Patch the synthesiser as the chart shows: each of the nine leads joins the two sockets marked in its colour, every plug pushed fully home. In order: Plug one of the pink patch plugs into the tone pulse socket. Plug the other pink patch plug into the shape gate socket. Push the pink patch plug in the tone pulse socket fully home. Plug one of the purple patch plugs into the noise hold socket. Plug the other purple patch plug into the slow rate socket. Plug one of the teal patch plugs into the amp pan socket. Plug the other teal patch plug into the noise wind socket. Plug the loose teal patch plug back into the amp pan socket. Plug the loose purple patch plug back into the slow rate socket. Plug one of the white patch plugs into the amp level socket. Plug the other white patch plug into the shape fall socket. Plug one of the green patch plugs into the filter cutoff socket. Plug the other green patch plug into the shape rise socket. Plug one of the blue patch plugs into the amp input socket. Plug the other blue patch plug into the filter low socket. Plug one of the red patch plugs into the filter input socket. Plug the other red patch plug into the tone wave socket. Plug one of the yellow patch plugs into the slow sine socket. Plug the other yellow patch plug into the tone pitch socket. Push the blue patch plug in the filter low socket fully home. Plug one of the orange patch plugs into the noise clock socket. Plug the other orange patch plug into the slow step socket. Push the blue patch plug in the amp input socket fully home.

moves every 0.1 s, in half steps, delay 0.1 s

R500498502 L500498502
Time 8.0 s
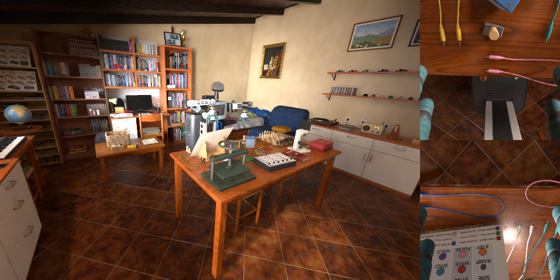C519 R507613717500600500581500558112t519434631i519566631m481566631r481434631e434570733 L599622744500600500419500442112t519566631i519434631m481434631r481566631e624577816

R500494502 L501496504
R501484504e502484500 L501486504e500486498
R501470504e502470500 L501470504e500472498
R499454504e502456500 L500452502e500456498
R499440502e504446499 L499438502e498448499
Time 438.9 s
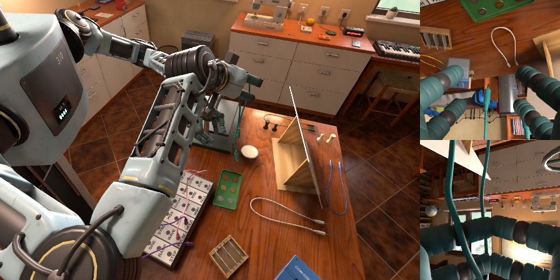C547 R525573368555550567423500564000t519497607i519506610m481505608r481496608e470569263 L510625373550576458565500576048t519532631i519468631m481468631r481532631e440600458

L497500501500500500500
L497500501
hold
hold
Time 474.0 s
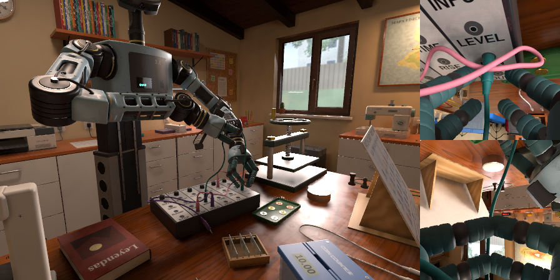C510 R527536430584550518479500598000t519497607i519506610m481505608r481496608e415501381 L532574439513578439596507529033t519526631i519477631m481479631r481521631e516516547

R518510458 L498490504t500503500i500494500r500507500
R515508465 L497476508i500499500
R510504475 L495450512i500501500e515480515
L493428517e520474520
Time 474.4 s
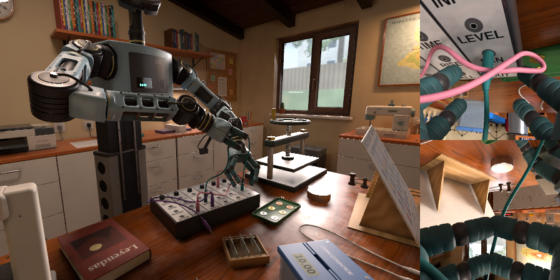C510 R531537423584550519478500598000t519497607i519506610m481505608r481496608e416499380 L532572439513578439596507529049t519532631i519467631m481469631r481532631e516516548

L494412523e522466528
R498500500 L491406535
R500500500500500502500 L487406555
R500504496499500506500 L482406574
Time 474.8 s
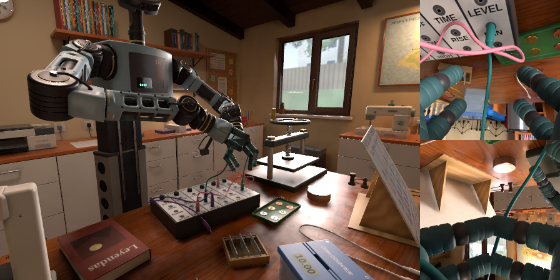C510 R531538422584550518479500598000t519497607i519506610m481505608r481496608e416499380 L531558443513578439595507529049t519532631i519467631m481468631r481532631e520511552

R505510488496500520500 L484400576
R508518477491502539500 L487390563
R513524467489502553500 L494378547502500500500
R515530461485500563500 L499370536504502500500e522440520
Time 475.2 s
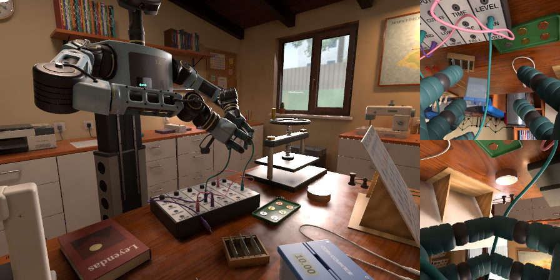C510 R532540419577562516479500598000t519497607i519506610m481505608r481496608e420495379 L529540455513578439595507529049t519532631i519467631m481468631r481532631e521503564

R515532459486500567500 L501366536512504501500
R515534461486498569500 L501366538518506500500
R513538463486500569500 L502366544526506500500
R513540467486500567500 L502370544528508500500
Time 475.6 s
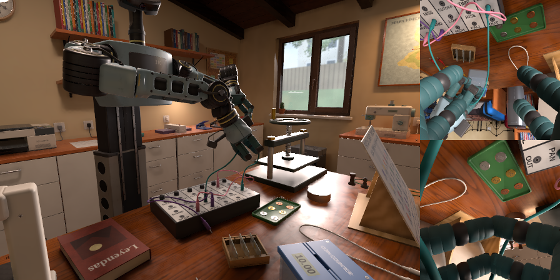C510 R535547412548587510479500598000t519497607i519506610m481505608r481496608e434486382 L530518461513582444596505528049t519532631i519467631m481468631r481532631e525493567

R512536473487500557500 L499388540528508500500
R508528479490500545500 L499412530522506500500
R503516488492500527500 L498444518514504501500
hold
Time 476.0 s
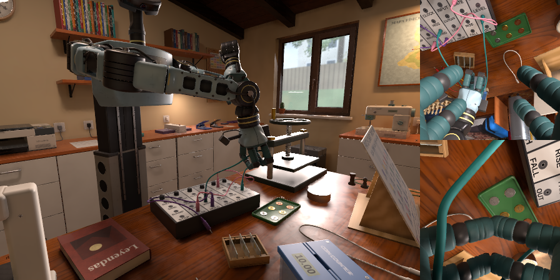C510 R536553407518598505478499598000t519497607i519506610m481505608r481496608e450485393 L530501468511589456597500525049t519532631i519467631m481468631r481532631e529485562

hold
L496496500
hold
hold
hold
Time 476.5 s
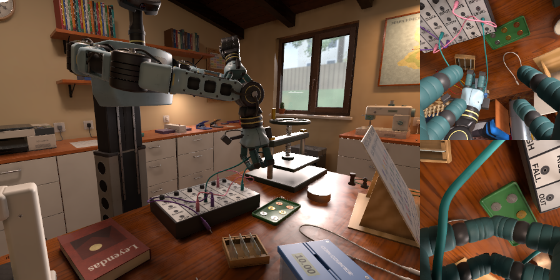C510 R536554406515599503479500598000t519497607i519506610m481505608r481496608e453484396 L530499468510590457597500525049t519532631i519467631m481468631r481532631e530483560

hold
R496498500
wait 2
Rt500509493i500483484m500484486r500516486
R496500500t500501508i500492501m500494504r500506504
Rt500478523i500525523m500527525r500473525
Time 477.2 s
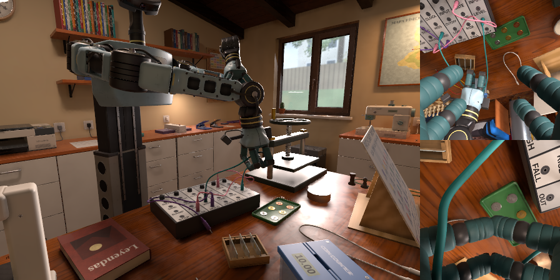C510 R536554406515599503479500598000t519497608i519506610m481505609r481495608e453484396 L530499468510590457597500525049t519532631i519467631m481468631r481532631e530483560

Rt500450524i500553522m500554523r500445523
Rt500444514i500557513m500558513r500442513
Rt500460502r500459501
Rt500482497
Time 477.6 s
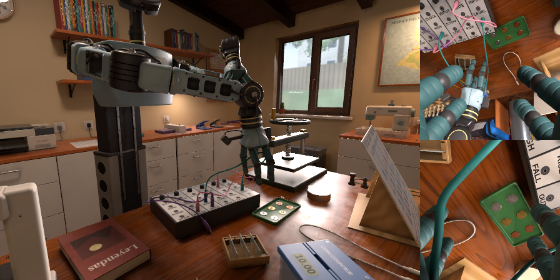C510 R536554406515599503479500598092t519445634i519554634m481554634r481446634e453485396 L530499468510590457597500525049t519532631i519467631m481468631r481532631e530483560

Rt500493498i500508498
hold
hold
hold
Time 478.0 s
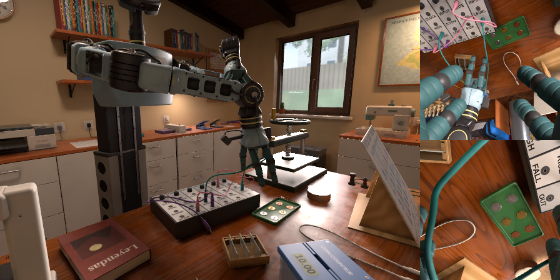C510 R536554406515599503479500598112t519434631i519566631m481566631r481435632e453485396 L530499468510590457597500525049t519532631i519467631m481468631r481532631e530483560

hold
hold
hold
R484486497
R474474496
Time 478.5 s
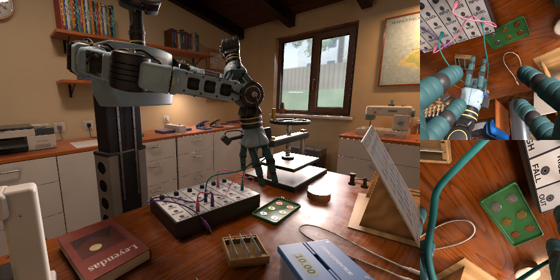C510 R536554406515599503479500598112t519434631i519566631m481566631r481435631e453485396 L530499468510590457597500525049t519532631i519467631m481468631r481532631e530483560

R468458497 L496498498
R470448501 L496498498
R476436504
R479432508
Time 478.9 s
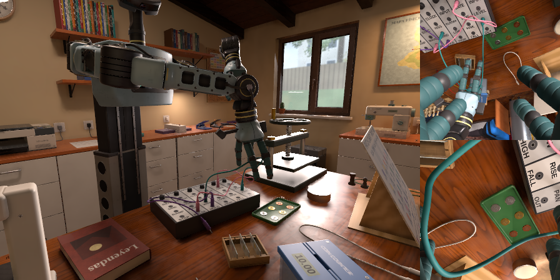C510 R532548406516599503479501598112t519434631i519566631m481566631r481435631e449482391 L530499468510590457597500525049t519532631i519467631m481468631r481532631e530483560

R483434508e493466487
R485440507
R488458505
hold
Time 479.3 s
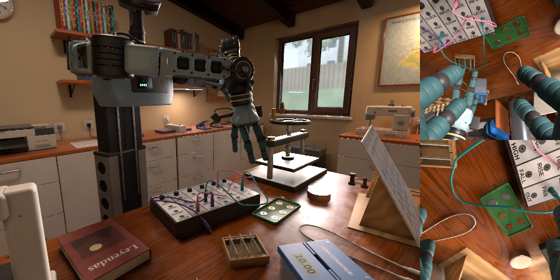C510 R529538407516599503479501598112t519434631i519566631m481566631r481435631e446477388 L530499468510590457597500525049t519532631i519467631m481468631r481532631e530483560

hold
hold
hold
hold
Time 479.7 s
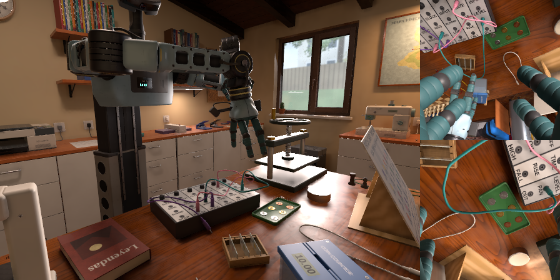C510 R529535407515599503479500598112t519434631i519566631m481566631r481435631e446476387 L530499468510590457597500525049t519532631i519467631m481468631r481532631e530483560

hold
hold
hold
hold
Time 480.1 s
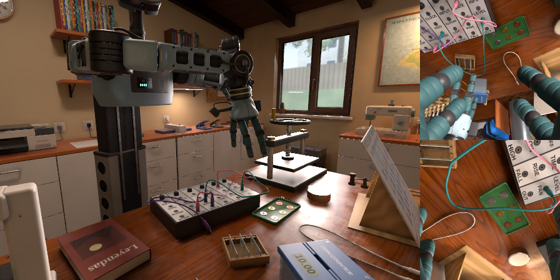C510 R529535407515599503479500598112t519434631i519566631m481566631r481435631e446476387 L530499468510590457597500525049t519532631i519467631m481468631r481532631e530483560

hold
hold
hold
hold
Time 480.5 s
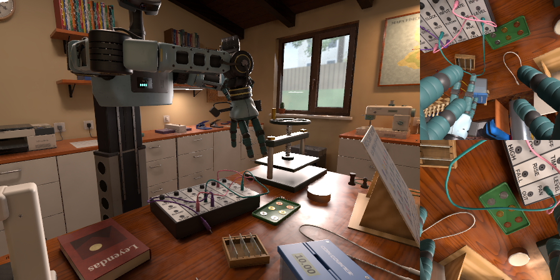C510 R529535407515599503479500598112t519434631i519566631m481566631r481435631e446476387 L530499468510590457597500525049t519532631i519467631m481468631r481532631e530483560

hold
hold
hold
hold
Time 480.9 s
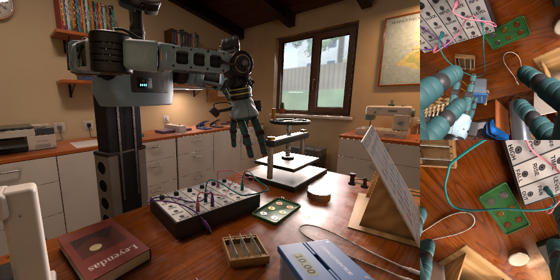C510 R529535407515599503479500598112t519434631i519566631m481566631r481435631e446476387 L530499468510590457597500525049t519532631i519467631m481468631r481532631e530483560

hold
hold
R458458504501502492500t500506500i500494500m500494500r500505500
R418418509504502482500t500512500i500488500m500488500r500511500
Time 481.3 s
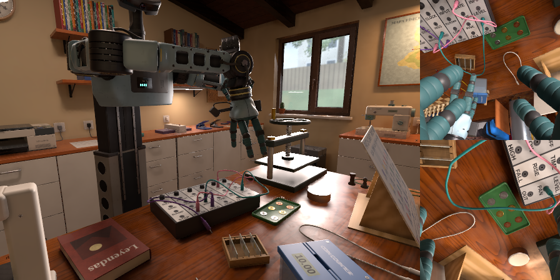C510 R529535407515599503479500598112t519434631i519566631m481566631r481435631e446476387 L530499468510590457597500525049t519532631i519467631m481468631r481532631e530483560

R387386512506504473500t500511500i500489500m500488500r500511500
R373378513506504471500t500511499i500490499m500489499r500510499
R371376513508504471500t500511499i500490499m500489499r500510499
R379380512508502473500t500511496i500489499m500488496r500510499e363464466
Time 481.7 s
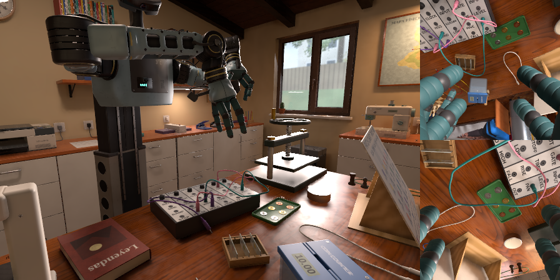C510 R514520409528596505481501598091t519447631i519554631m481553631r481446632e428471377 L530499468510590457597501524049t519532631i519467631m481468631r481532631e530483560

R397398513506502479500t500513488i500488492m500487489r500511492e384468480
R419420511505500486500t500517483i500486486m500483483r500513486e413476491
R449452508503500492500t500511489i500486487m500489489r500514487
Rt500503500i500489497m500492498r500511497
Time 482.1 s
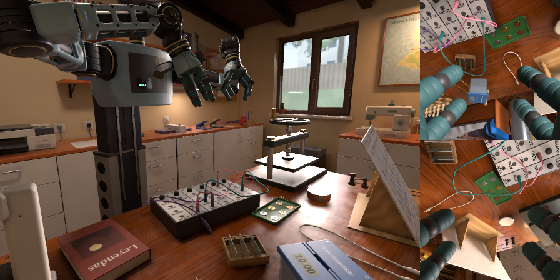C510 R496502411542591507482501598058t519465620i519540625m481537622r481460625e407466372 L530499468510590457597500525049t519532631i519467631m481468631r481532631e530483560

Rt500502497i500497495m500497495r500504495
Rt500503498i500498499m500496498r500503499
Rt500511493i500486493m500485492r500515493
Rt500500499i500500499m500499499r500500499
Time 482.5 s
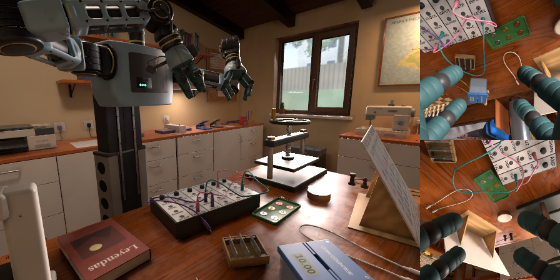C510 R493499411543590508482500598043t519471615i519531618m481529615r481469618e404466372 L530499468510590457597500525049t519532631i519467631m481468631r481532631e530483560

Rt500496502i500504501m500504502r500495501
Rt500485511i500516509m500516511r500483509
Rt500475516i500526514m500527516r500474514
Rt500468514i500528513m500534514r500472513
